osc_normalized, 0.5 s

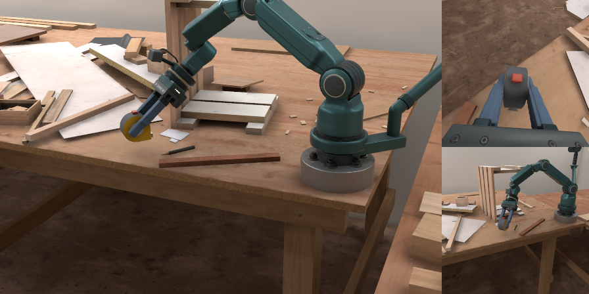R 282 353 64, -2 75 -66, 100 2 0, 32. Camera -987 625 548, 86 -33 -38, -36 -93 -2

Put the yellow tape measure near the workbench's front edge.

[0.055, 0.020, -0.100, 0.015, 0.001, -0.094, 0.46]
